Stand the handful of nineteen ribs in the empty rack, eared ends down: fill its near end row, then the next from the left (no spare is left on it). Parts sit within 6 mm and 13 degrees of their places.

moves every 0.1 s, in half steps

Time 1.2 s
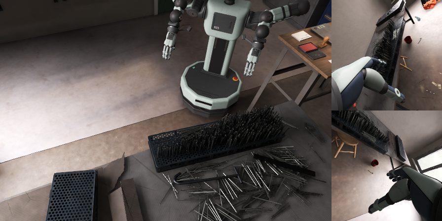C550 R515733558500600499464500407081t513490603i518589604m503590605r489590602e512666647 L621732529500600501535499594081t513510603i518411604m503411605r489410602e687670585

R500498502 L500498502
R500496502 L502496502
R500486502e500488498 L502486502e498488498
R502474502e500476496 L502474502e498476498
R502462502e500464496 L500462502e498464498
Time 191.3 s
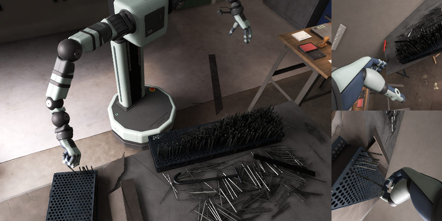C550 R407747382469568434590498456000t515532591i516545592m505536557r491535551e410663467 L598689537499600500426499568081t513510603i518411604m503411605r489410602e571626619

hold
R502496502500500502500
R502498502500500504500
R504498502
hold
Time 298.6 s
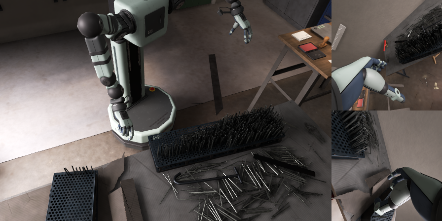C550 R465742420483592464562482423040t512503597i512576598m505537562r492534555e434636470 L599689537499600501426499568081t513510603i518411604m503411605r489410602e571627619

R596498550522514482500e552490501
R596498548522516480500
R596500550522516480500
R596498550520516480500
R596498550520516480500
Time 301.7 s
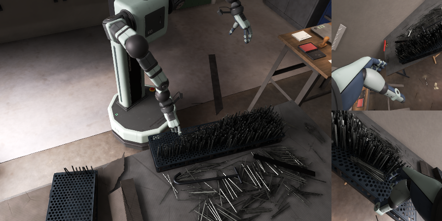C550 R526767449524597510528503404041t512503597i512576598m505537562r492534555e478657467 L598689537499600500426499568081t513510603i518411604m503411605r489410602e571627619

R536524522
R521522514
R509516507
hold
hold
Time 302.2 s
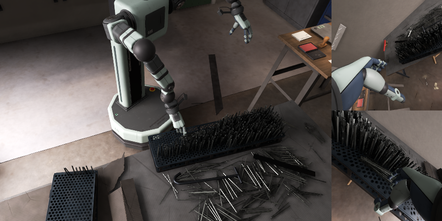C550 R531772452524597511530503405041t512503597i512576598m505537562r492534555e483662469 L599689537499600500426499568081t513510603i518411604m503411605r489410602e571627619

R498500500
hold
hold
hold
R498504502
R500508502
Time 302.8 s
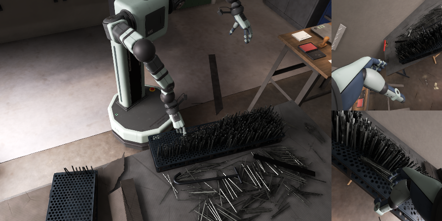C550 R531773452524597511530503405041t512503597i512576598m505537562r492534555e483662469 L599689537499600500426499568081t513510603i518411604m503411605r489410602e571627619

R500508502
R500508504502502500500
R497508506502504500500
R497506508i500500501
R497506508502504500500
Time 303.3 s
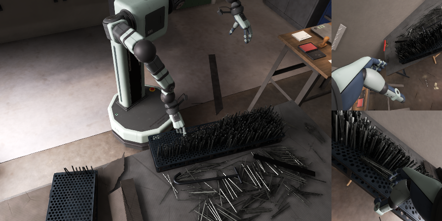C550 R532773453525596509528502404041t512503597i512576597m505537562r492534555e484663469 L599689537499600500426499568081t513510603i518411604m503411605r489410602e571627619

R497506508
R499504510502506500500
R499504514502508502500e508510503
R498504516502510502500e508512503
R498504516502510500500i501497501
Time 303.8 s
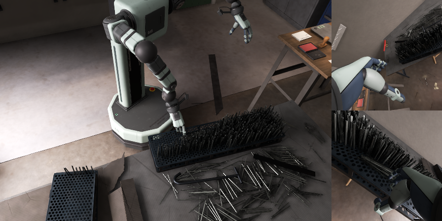C550 R532774455525597508522502402041t512503597i512578598m505537562r492534555e485664470 L599689537499600500426499568081t513510603i518411604m503411605r489410602e571627619

R499504514502510500500
R498504516502510500500
R498504516502512502500i500497501
R498504516502512502500i499497501
R498504516502510500500i499496501
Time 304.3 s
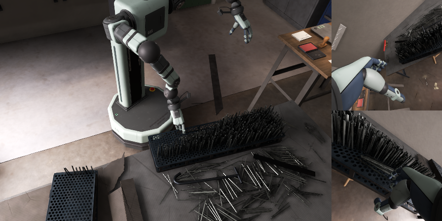C550 R532774457526597505512502401042t512503597i513578599m505537562r492534555e488666472 L599689537499600500426499568081t513510603i518411604m503411605r489410602e571627619

R498504516502510500500t500502498i499496501
R495498510t500505495i499496500
R493490505t500508494i499496500
R490486497502502498500t501510495
R489488491501502494500t501510497
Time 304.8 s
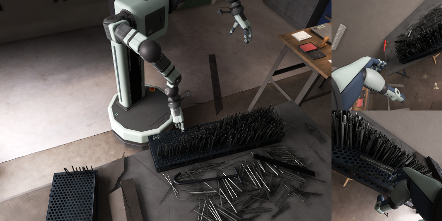C550 R532772459526596505507503400033t513511592i513576599m505537562r492534555e489665472 L599689537499600500426499568081t513510603i518411604m503411605r489410602e571627619

R487494489499504492500t501510499
R485500488499504492500t501511499
R487504489499504492500t501508500
R487504487499504492500
R489502487499504492500
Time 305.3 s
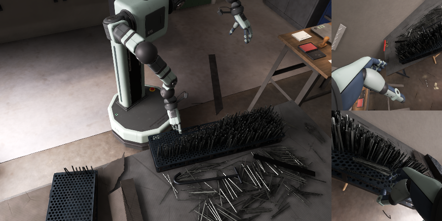C550 R529772455533594503504501400020t514524590i513576599m505537562r492534555e485665469 L599689537499600500426499568081t513510603i518411604m503411605r489410602e571627619

R487502487499504490500
R487504489499504490500
R487504489499504492500t500496500i500499500
R489502489499504492500t499494499i500492499m500500499r500500499
R491502491499504492500t499491500i500499498m500500501r500500501
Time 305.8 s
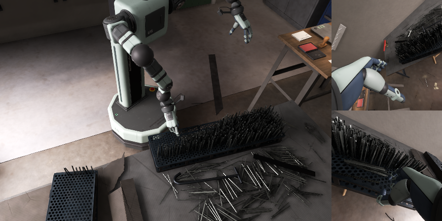C550 R526773452541591500501500400021t514522590i513574599m505537562r492534555e481667467 L599689537499600500426499568081t513510603i518411604m503411605r489410602e571627619

R494502495t500497500i500497494r500500501
Rt501503500i501497493m500500501r500500501
Rt501508500i501492495
Ri501490498
Ri501490499
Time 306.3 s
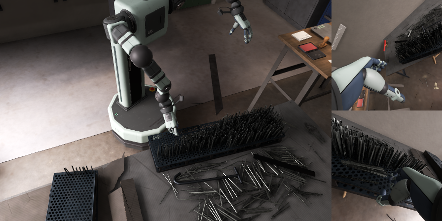C550 R526773451542591500500500400015t514524590i514565592m505537563r492534556e480667466 L599689537499600500426499568081t513510603i518411604m503411605r489410602e571627619

Rt500498501i501489500
Rt499491500i501493500r500500499
Rt500501498i501492497m500500498r500500498
Rt500497500i500499500m500500499r500500499
Rt500502500i500497500
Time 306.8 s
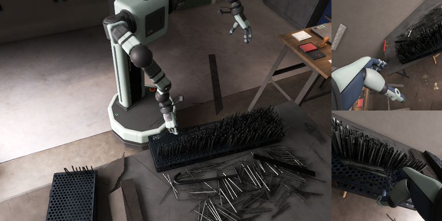C550 R526773451542591500500500400010t514522590i515553590m505537561r492534555e480667466 L599689537499600500426499568081t513510603i518411604m503411605r489410602e571627619

Rt500502501m500500501r500500501
Rt500504500
Rt500505500
Rt501504498i501496498
R502498500500494500500t501500500i500500501
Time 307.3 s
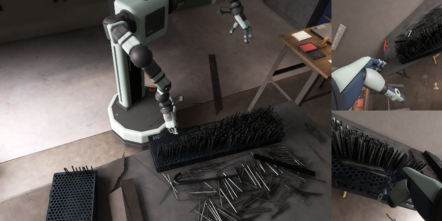C550 R526773451542591500500500400004t515527590i515551591m505537562r492534556e480667466 L599689537499600500426499568081t513510603i518411604m503411605r489410602e571627619

R506500499500490500500t500499500i500499500
R506500499500488498500t500503499i500497499m500500499r500500498
R506500499500488498500t500501500i500501500m500500501r500501500
R508498499500488500500m500500501r500500501
R508500499500488500500m500500501r500500501
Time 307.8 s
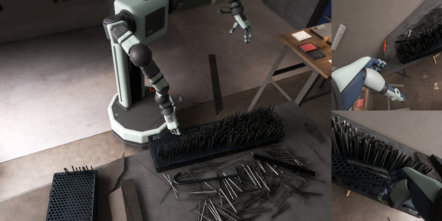C550 R528774451542591505511500401004t515527590i515551591m505536563r492534556e480666466 L599689537499600500426499568081t513510603i518411604m503411605r489410602e571627619

R508500501500488500500
R506502501500488500500
R506500499500488500500
R506500499500488500500
R508500501500488498500
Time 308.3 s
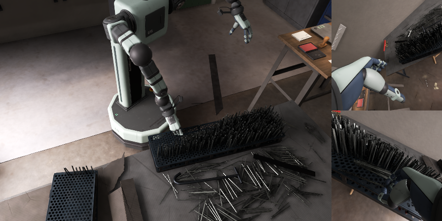C550 R530774450541591509521500402005t515527590i515552591m505537563r492534556e480665466 L599689537499600500426499568081t513510603i518411604m503411605r489410602e571627619

R506500501500488498500
R506500499500488500500
R508500499500488500500
R508502501500488500500
R506504501500488500500
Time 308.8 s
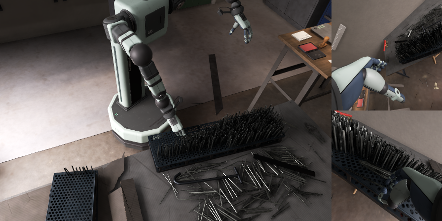C550 R532775450540591513532500405005t515527590i515552591m505537563r492534556e480666466 L599689537499600500426499568081t513510603i518411604m503411605r489410602e571627619

R504506500
R504508502
R502506502
hold
Rt500501500
Rt500504500i500497500
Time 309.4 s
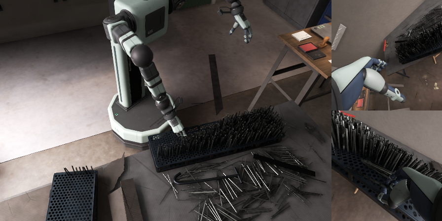C550 R533776450540591514534500406005t515527590i515552591m505537563r492534556e481667467 L599689537499600500426499568081t513510603i518411604m503411605r489410602e571627619

Rt500505500i500496500
Ri500496500
Rt500503500i501495500
Rt500502500i501495500
Rt500503500
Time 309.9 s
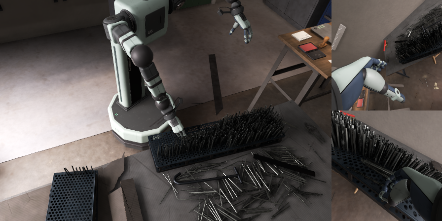C550 R533776450540591514534500406000t515532590i516546592m505536563r492534556e481667467 L599689537499600500426499568081t513510603i518411604m503411605r489410602e571627619

Rt500503500i500496500
Rt500500499i500499499m500500499
Rt500501498i500498498m500500498r500500498
Rm500500497
Rt500503499i500496499r500500497
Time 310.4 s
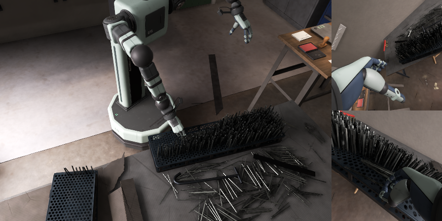C550 R533776450540591514534500406000t515532590i516545591m505537561r492534554e481667467 L599689537499600500426499568081t513510603i518411604m503411605r489410602e571627619

Ri500497499m500500497
Rr500500498
Rm500500498r500501498
hold
R500494502498498504500
R500486502495498512500
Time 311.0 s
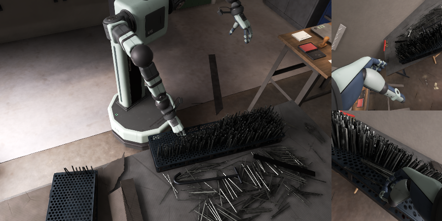C550 R533776450539591514534500406000t514532590i516544592m505537558r492535551e481667467 L599689537499600500426499568081t513510603i518411604m503411605r489410602e571627619

R504476500490498517500
R506470499484494523500
R510464497479490526500
R513464495475486528500
R515464493475484526500
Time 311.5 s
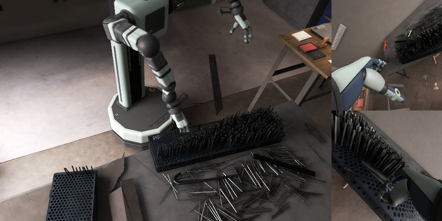C550 R535769449519598502541494409000t514532590i516544592m505537558r492535551e489658474 L599689537499600500426499568081t513510603i518411604m503411605r489410602e571627619

R517466496475484526500
R518466498473484526500
R518468500473482526500
R520470502475482526500
R522470504475482526500
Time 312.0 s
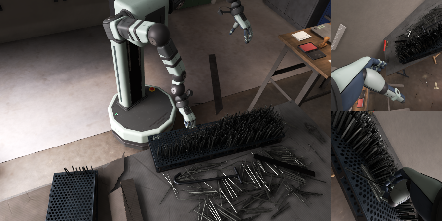C550 R539760448498598481557486419000t514532590i516544592m505537558r492535551e499653485 L599689537499600500426499568081t513510603i518411604m503411605r489410602e571627619

R523472506475484526500
R523472506475484526500
R525474510475482526500
R527476513473482526500e525512535
R525476514473484526500e516518518
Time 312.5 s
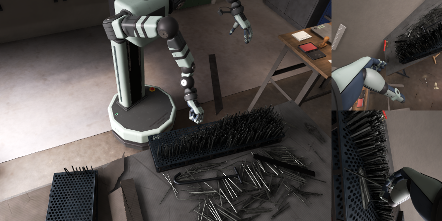C550 R546753450480589458573484433000t514532591i516544592m505537558r492535551e507653497 L599689537499600500426499568081t513510603i518411604m503411605r489410602e571627619

R521474512475484526500e509516507
R501454506478484522500e496492500
R474424495480486518500e480452498
R451406485485488515500
R438408480487492513500
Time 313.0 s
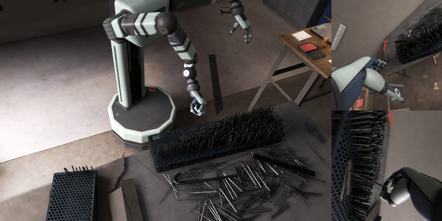C550 R544738449471574439583488446000t514532590i516544592m505537558r492535551e504646498 L599689537499600500426499568081t513510603i518411604m503411605r489410602e571626619

R424426472489494511500
R411448463493494509500
R402470454495496506500e448456477
R396486450498498504500
R396494450
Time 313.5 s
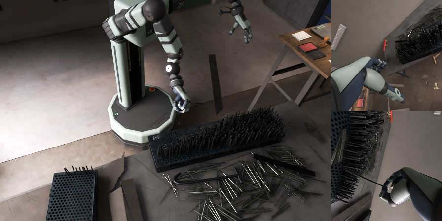C550 R521725439469568433586490451000t514532590i516544592m505537558r492535551e491631494 L599689537499600500426499568081t513510603i518411604m503411605r489410602e571627619

R396496450500500502500
R396498450
R396498450
R398498450498500500500
R398498450498498502500
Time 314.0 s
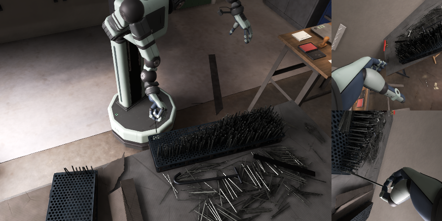C550 R494725426468567432587491451000t514532590i516544592m505537558r492535551e469627482 L599689537499600500426499568081t513510603i518411604m503411605r489410602e571627619

R398498450
R398496450
R400496450498498500500
R401496448
R401496448498498502500
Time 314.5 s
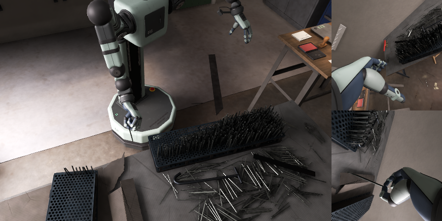C550 R467724412468565431587491451000t514532591i516544592m505537558r492535551e441627476 L598689537499600500426499568081t513510603i518411604m503411605r489410602e571627619

R401496448498498502500
R400498450498498502500e465520489
R398498450498498502500e479522486
R399496448498498502500
R399496448
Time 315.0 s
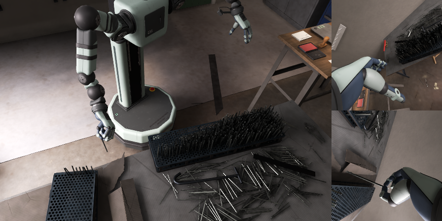C550 R440724398468564430588493453000t514532591i516544592m505537558r492535551e431632473 L599689537499600500426499568081t513510603i518411604m503411605r489410602e571627619

R398494450496500500500
R398496450
R398496450498498502500
R398496450498498502500t501503499m500500499
R406496453
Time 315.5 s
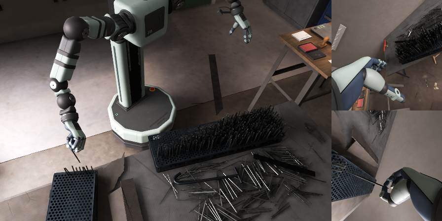C550 R414723384468562428589493454000t514532591i516544592m505537558r492535551e419643470 L598689537499600500426499568081t513510603i518411604m503411605r489410602e571627619

R416498460498500502500t501503498
R436496472t501504498i501497498r500500499e477544490
R461496484m500500499
R481496492t501503498
R490496495498500500500i500497499
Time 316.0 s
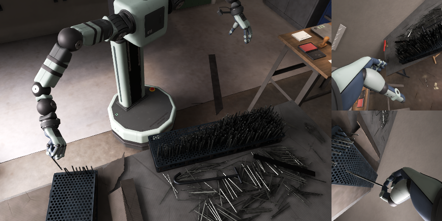C550 R399723377468561428589493455000t515532591i516544592m505537556r492535550e413652469 L598689537499600500426499568081t513510603i518411604m503411605r489410602e571627619

R494496497m500500501
Rr500500501
hold
hold
hold
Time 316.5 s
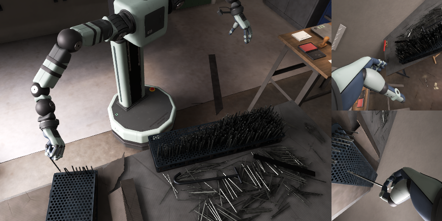C550 R399723377468561428589493455000t515532590i516544592m505536557r492535551e412653469 L598689537499600500426499568081t513510603i518411604m503411605r489410602e571627619

hold
R500496504
hold
R502496504
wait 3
R496506502502500500500
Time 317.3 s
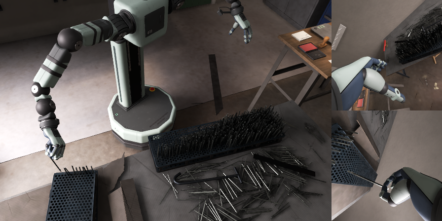C550 R399723377468561428589493455000t515532590i516544592m505536557r492535551e412652469 L598689537499600500426499568081t513510603i518411604m503411605r489410602e571627619

R492514501506500501500
R490524501508500499500
R490530503510500499500
R487536505510500499500
R489536505510500499500
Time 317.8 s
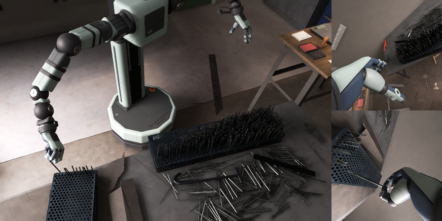C550 R396730377468566432589496454000t515532590i516544592m505536557r492535551e410658468 L598689537499600500426499568081t513510603i518411604m503411605r489410602e571627619

R491534505508500499500t500502499i501497497
R495530506504498498500
R499528510504498498500
R501524510
R503522510
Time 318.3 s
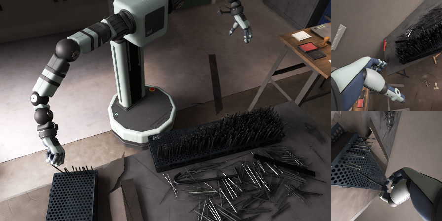C550 R395738378469570436589498455000t515532590i516544591m505537557r492535551e407664468 L598689537499600500426499568081t513510603i518411604m503411605r489410602e571627619

R503522510
R501518510
R501512508
R501504506
hold
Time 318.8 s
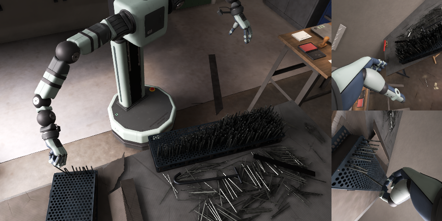C550 R396743380469570436589497455000t515532591i516544591m505537557r492535551e407667468 L598689537499600500426499568081t513510603i518411604m503411605r489410602e571627619

hold
Rt500503499i500498500
hold
hold
R500498502502500502500
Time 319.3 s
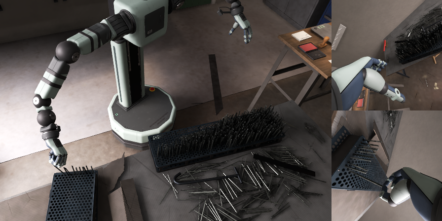C550 R396743380469570436589498455000t515532591i516544592m505537557r492535551e407666468 L598689537499600500426499568081t513510603i518411604m503411605r489410602e571627619

R500496500502500504500
R500496500501498506500
R498496502501498506500
R498496502504498504500
R498496500504498504500
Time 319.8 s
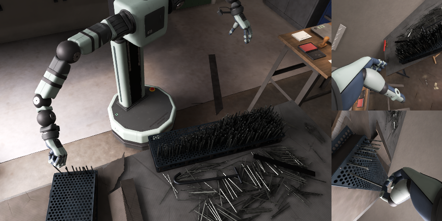C550 R395743379467570437590503456000t515532591i516544592m505537557r492535551e408666467 L598689537499600500426499568081t513510603i518411604m503411605r489410602e571627619

R498496500502498504500
R498496500501498506500
R498496502503500506500
R500496502503500506500
R500496502502498504500
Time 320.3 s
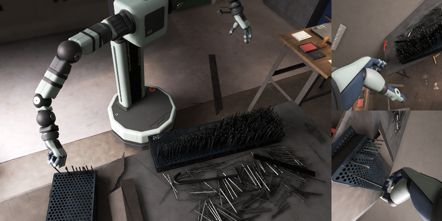C550 R395742379464570438590508457000t515532591i516544592m505537557r492535551e410665467 L598689537499600500426499568081t513510603i518411604m503411605r489410602e571627619

R500496502502498504500
R500498504502498504500
R501498506504498504500
R501500508504498504500
R503498506502500504500
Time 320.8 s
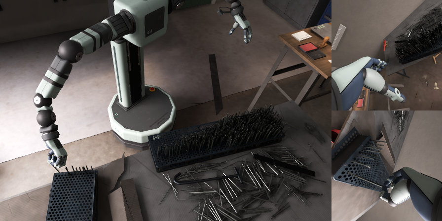C550 R395743379463570439590513459000t515532591i516544592m505537557r492535551e411664466 L598689537499600500426499568081t513510603i518411604m503411605r489410602e571627619

R503498506502500504500
R501498506502498504500
hold
R502498504
hold
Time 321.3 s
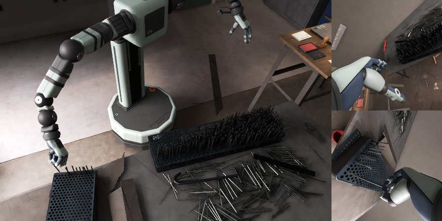C550 R395743380461570440590515460000t515532591i516544592m505537557r492535551e412663466 L598689537499600500426499568081t513510603i518411604m503411605r489410602e571627619

hold
hold
R500498502498502498500
R500498502496502496500
R500498504496502496500
R500498504496500496500
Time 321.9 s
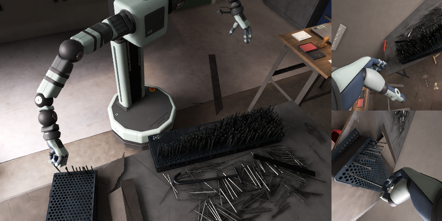C550 R396743380462570439590513459000t515532591i516544592m505537557r492535551e412663466 L598689537499600500426499568081t513510603i518411604m503411605r489410602e571627619

R500498504497502494500
R500498502497502494500
R500498502499502494500
R500498502496500496500
R500498502496500496500
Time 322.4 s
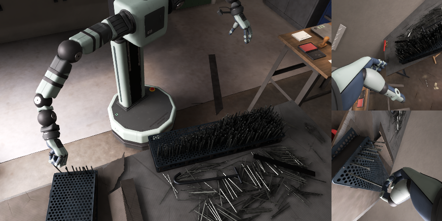C550 R396743380465570438590507458000t515532591i516544592m505537557r492535551e410664467 L598689537499600500426499568081t513510603i518411604m503411605r489410602e571627619

R500498504497502494500
R500496504497502494500
R500498504497502494500
hold
R502498502496502496500
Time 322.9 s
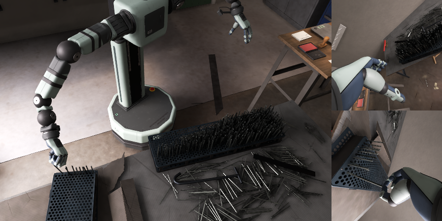C550 R396743380468570437590502456000t515532591i516544592m505537557r492535551e408666467 L598689537499600500426499568081t513510603i518411604m503411605r489410602e571627619

R502496502497502494500
R500498504497500494500
R498498504496500496500
R500498502496502496500
R502498502498502496500
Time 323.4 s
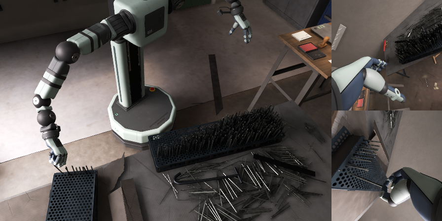C550 R396743380470570435589496455000t515532591i516544592m505537557r492535551e407667468 L598689537499600500426499568081t513510603i518411604m503411605r489410602e571627619

R500498502498500496500
hold
hold
hold
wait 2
R499498506502502498500
